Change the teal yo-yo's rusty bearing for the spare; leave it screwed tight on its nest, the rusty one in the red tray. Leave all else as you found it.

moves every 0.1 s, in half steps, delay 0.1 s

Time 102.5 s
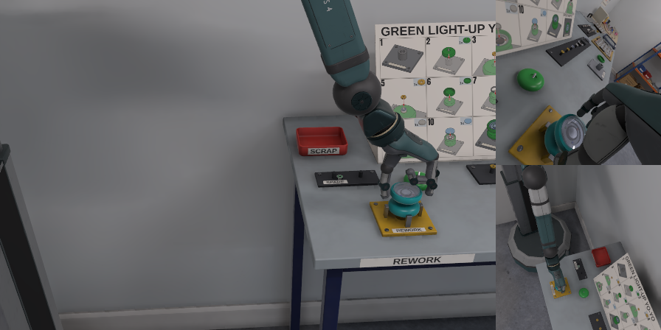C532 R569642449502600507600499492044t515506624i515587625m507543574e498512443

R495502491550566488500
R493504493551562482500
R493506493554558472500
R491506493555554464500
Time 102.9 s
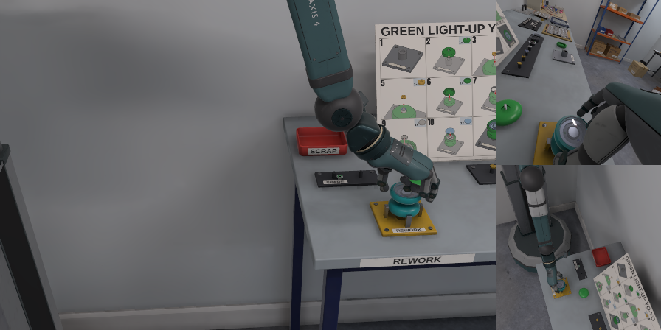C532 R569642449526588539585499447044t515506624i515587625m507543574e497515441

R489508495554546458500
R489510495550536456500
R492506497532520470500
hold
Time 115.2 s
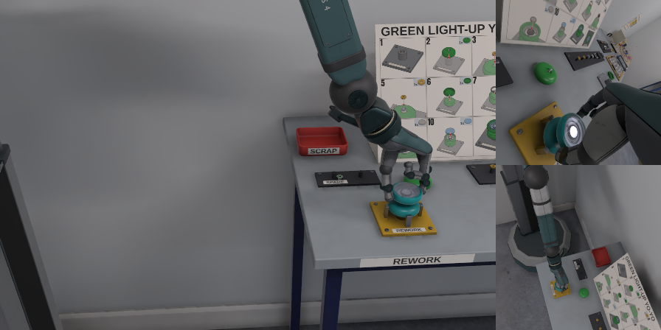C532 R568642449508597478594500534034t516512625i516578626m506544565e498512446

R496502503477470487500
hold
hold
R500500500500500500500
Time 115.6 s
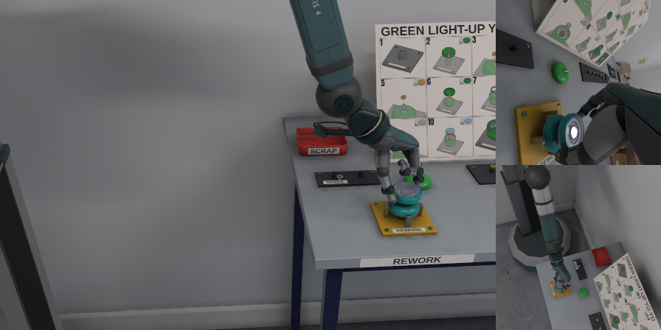C532 R568642450524590464584500555034t516512624i516578626m506544565e498513447

hold
Rt499505499i500495499m500501499
Rt500502500i500498500m500500499
Rt500499500i500501500m500499500
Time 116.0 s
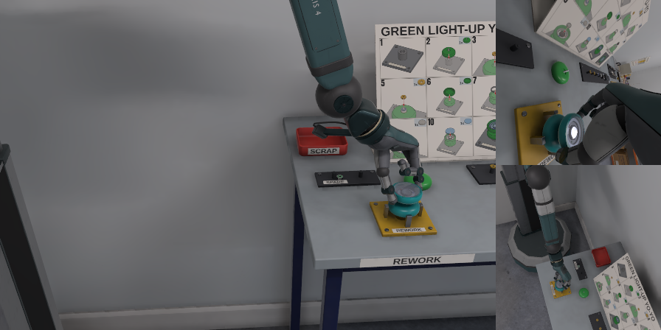C532 R568642450524590464584500555035t516512624i516578625m506544565e498513447

Rt500497500i500503500m500499501
Rt500495500i500505500
hold
Rt500499500i500504500m500500503
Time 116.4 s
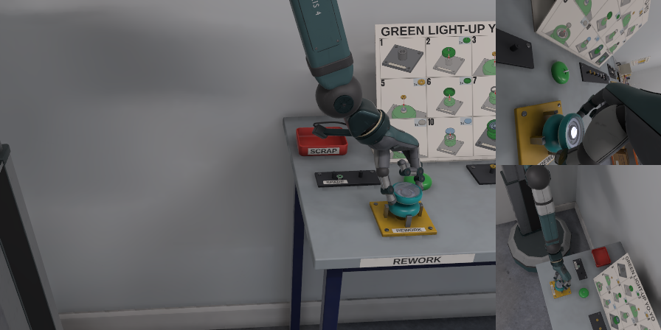C532 R568642450524590464584500555040t516508624i515583626m506543565e498513447

Rm500500506
Rm500500506
Rm500500505
hold
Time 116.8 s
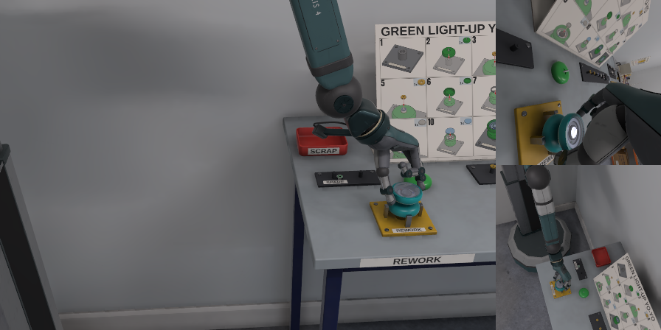C532 R568642450524590464584500555041t516508624i515585626m506543571e498513447

Rm500500502
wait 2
Rt500505500i500496500
R500502498
Ri500496500
R500500500t500504500i500495500
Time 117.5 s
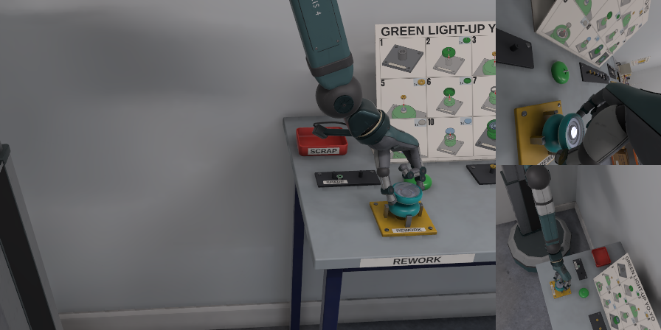C532 R568643449524590464584500555036t516511624i515582626m506543574e498513447

Rt500499500i500495500
Ri499500500
Rt500505500i500496500
Rt500512499i501492499m500500497
R500498500t500514499i501487498
R500496500m500500497
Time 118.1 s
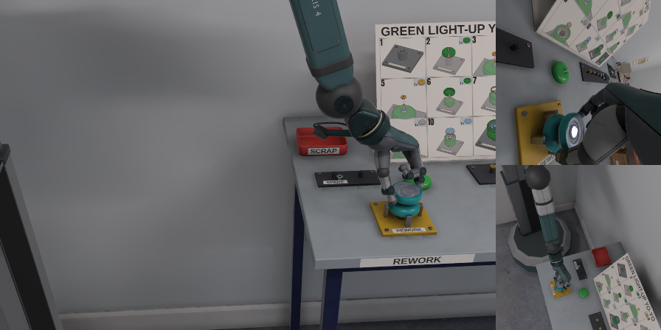C532 R568642450524590464584500555034t516513624i515579626m506543573e498513447

R500496500t501514499i501486498m500500497
R500496500m500500497
Rm500500497
Rt500514498m500500497
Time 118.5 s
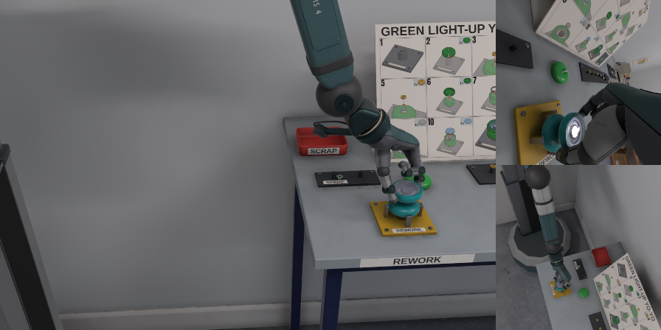C532 R568642450524590464584500555032t516513625i515578625m506543569e498512447

hold
Rm500500497
R498498500
R498490500
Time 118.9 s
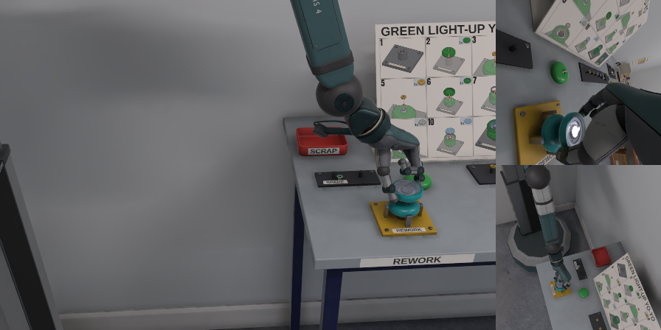C532 R568642450524590464584500555032t516514624i515578625m506543565e498512447

R500480500m500501498
R502476500
R500478500
R500486500
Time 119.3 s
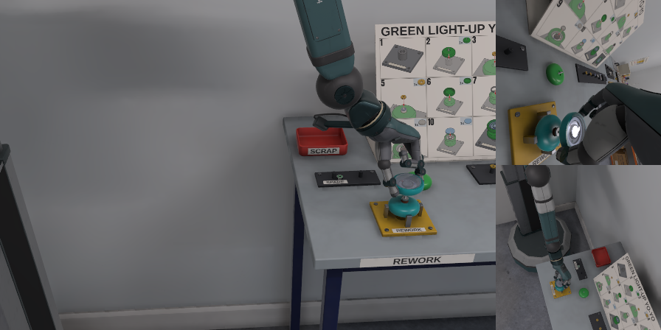C532 R568638450524590464584500555033t516514624i515578625m506544563e498508447

hold
hold
hold
R476498495
R449498492500502502500
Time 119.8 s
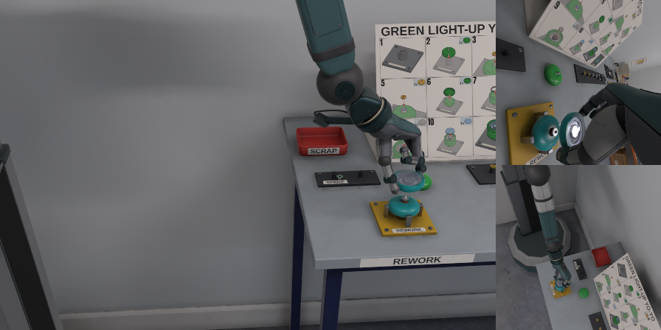C532 R568636450524590464584500555033t516514624i515578625m506544563e499506447

R427496489
R411498487500502500500
R407506487500502500500
R411520485
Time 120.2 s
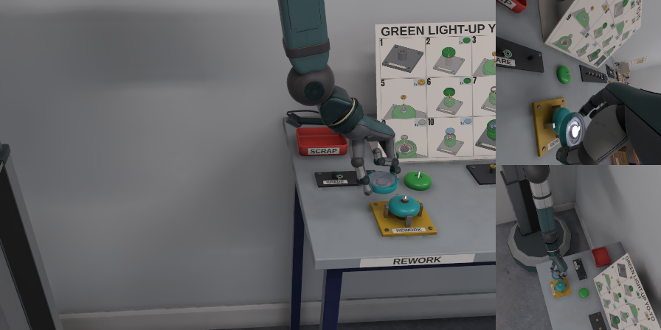C532 R551636447523591464584500554033t516514624i515578625m506544563e499500446

R435546488500502500500
R461568493
R482568496
R494556499
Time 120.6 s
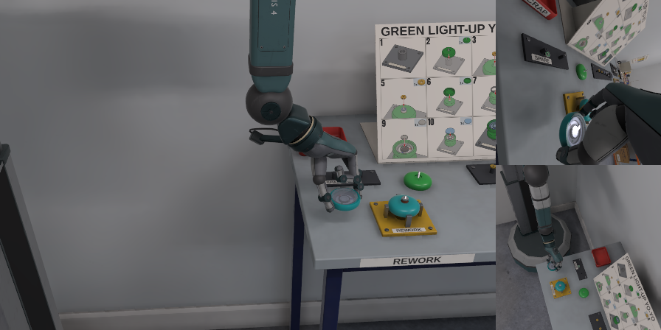C532 R538647445523591464585500553033t516514624i515578625m506544563e498511446

R500538500
R500524500
R500512500
hold
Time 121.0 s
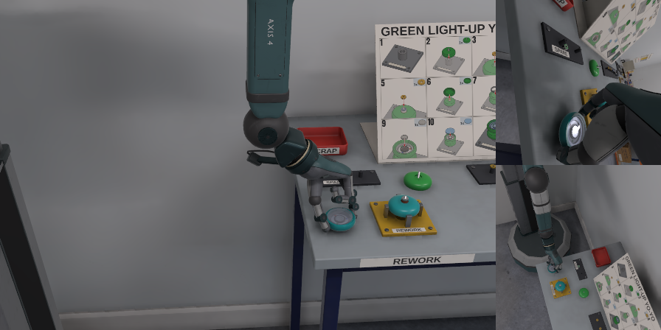C532 R538654445523591464585500553032t516514624i515578625m506544563e497517445

hold
Rt501510499i501490499m500501500
Rt500503500i500497500m500501500
Rt500499500i500501500m500499500
Rt500497500i500503500m500499500
Rt500495500i500505500
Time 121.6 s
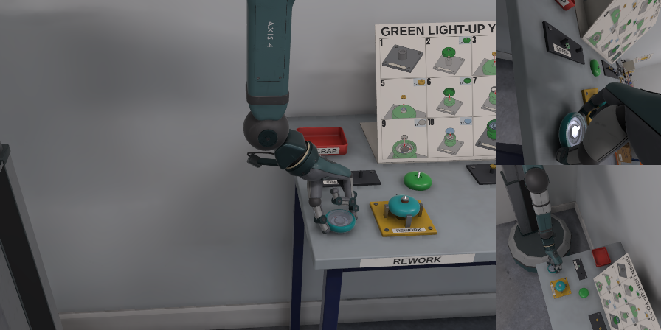C532 R538655445522591464585500553035t515512624i515580625m506544563e497518446

Rt500490500i500511500m500499505
Rt500493500i500508500m500500506
Rt500497500m500500506
Rm500500506
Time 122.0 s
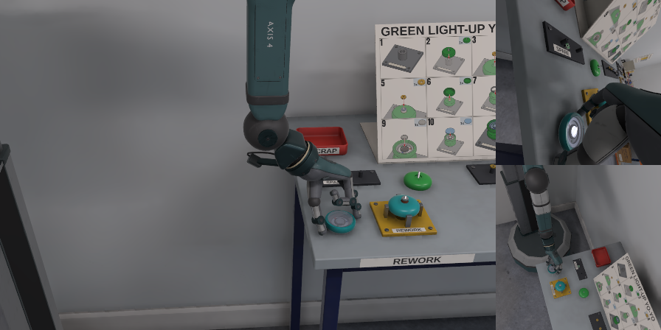C532 R538655445523591464585500553048t515504625i515589626m506543568e497518446

Rm500500505
Rm500500504
hold
hold
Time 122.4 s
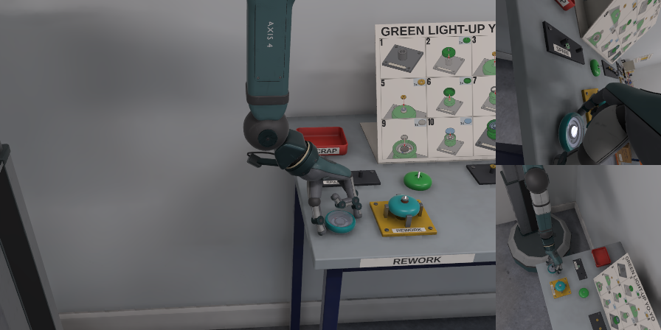C532 R538655445523591464585500553047t515504625i515590625m506543574e497518446

R500486500
R500472500
R500458500
R500452500
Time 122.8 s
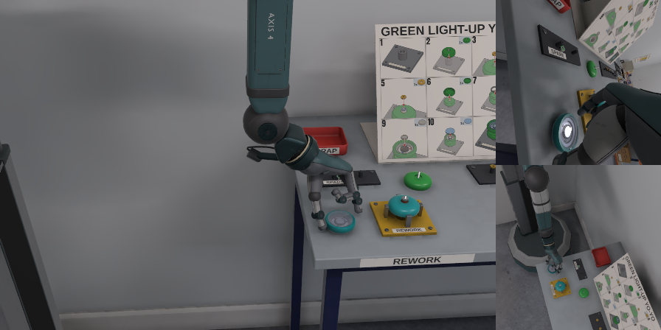C532 R538651445523591464585500553047t515504625i515590625m506543574e498515446

R502456500
R502466500
R500480498
hold
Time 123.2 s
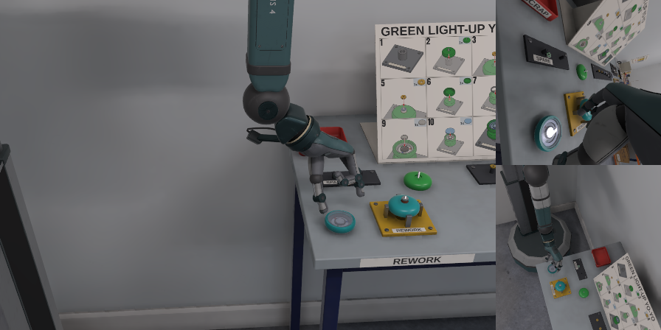C532 R538642445523591464585500553047t515504625i515590625m506543574e499505446

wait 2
R500500500
hold
Rt500498500i500502500
Rt500493500i500508500
Rt500488499i500513499
Rt500487498i500513498
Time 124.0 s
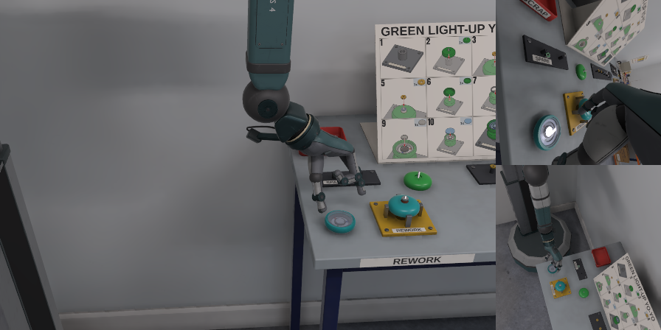C532 R538642445523591464585500553058t515498624i515598625m506543574e499505446

Rt500490498
Rt500494499
hold
hold
R510496501510510503500t500505501i500496501
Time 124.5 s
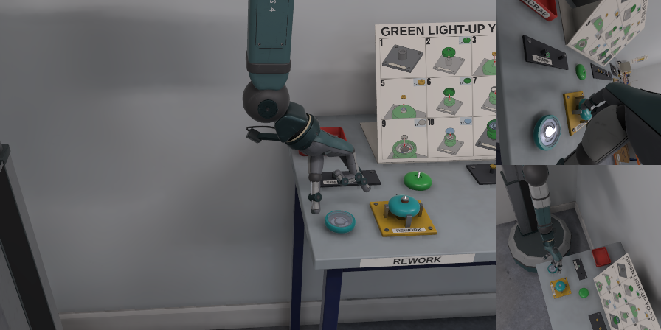C532 R538642445523591464585500553072t515487623i515605624m506543574e499505446

R518492500518520504500t500516501i500483500
R520490498520524504500t500516499i500484498
R520490500522524505500t500513495i500487493
R522490501522526503500t500511488i501487483
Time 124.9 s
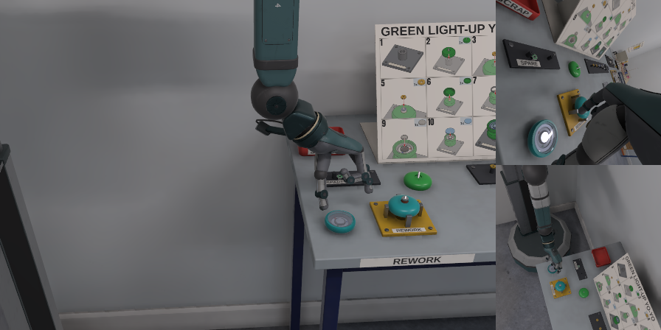C532 R541641446515595473592497540048t515503623i515588623m506543574e499502445

R522492499520526502500t500511485i501489486
R520492498520524502500t501512488i501490491
R520492500520524504500t501513493i501491498
R526492501520524504500i501489499
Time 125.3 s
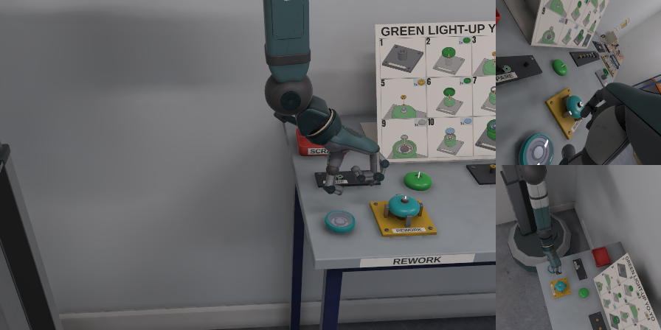C532 R546639446509599486598494521026t516517608i516574608m506543574e499501443

R534494500520524502500t501510499i501495500
R548500502516520502500t501505500i500498500
R558506503512516501500t500497499i500499499
R560510503508508501500t500498500i500498500
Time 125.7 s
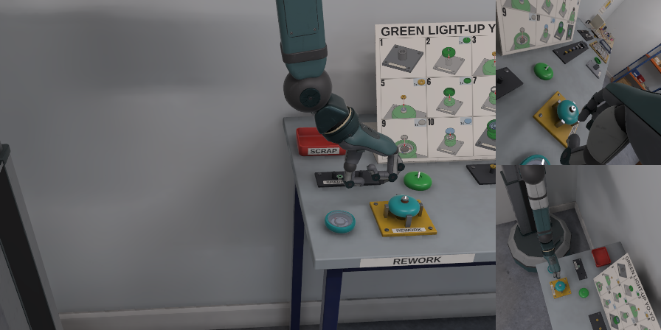C532 R553638447505600497600495505013t517528607i517567608m506543574e499502443

R560512505t500501500
R556512505
R546510504t500500499
R526504501t500502499i500496499m500500499
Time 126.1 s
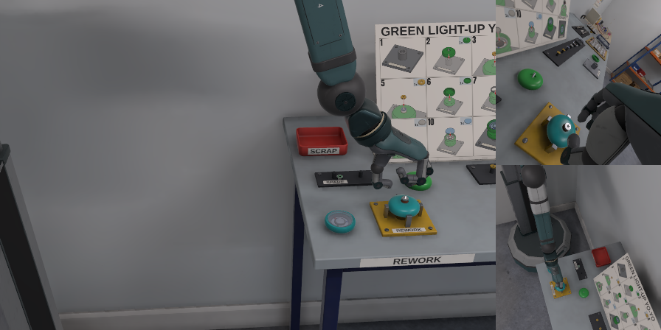C532 R566641448504600500600496502012t517527607i517565608m506543574e498509443

Rt500502500i500499500m500500501
R500500500t500502500i500498499m500501500
Ri500501500m500500501
R500502500
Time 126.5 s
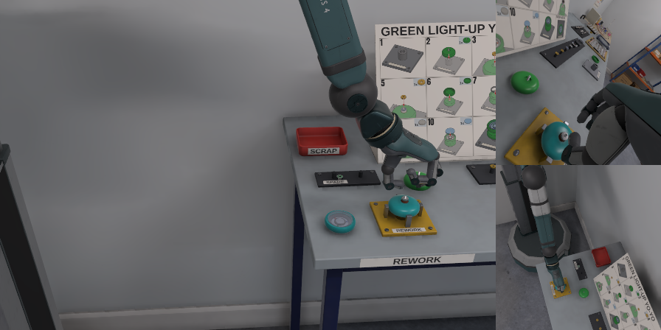C532 R569641448505600500600495502009t517529606i518563607m506544574e498512443

R498512500
R498522500
R500524500
R500520498
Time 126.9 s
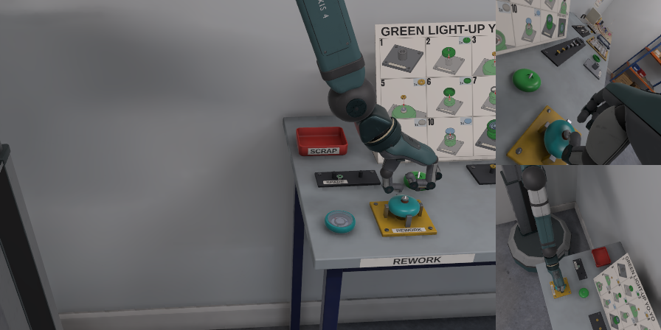C532 R569645448505600500600495502009t517529606i518564607m506543575e497516443

R498518498
R498514500
R498508500
hold
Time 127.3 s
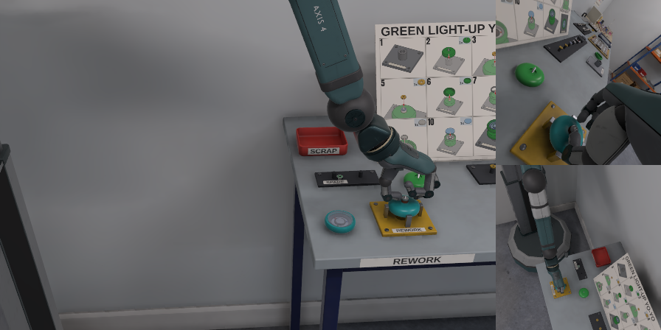C532 R569648448505600500600495502009t517529606i518564607m506543575e497519443

hold
R500500500t500504501i500496501
hold
Ri501495500
Rt501503500i501494500
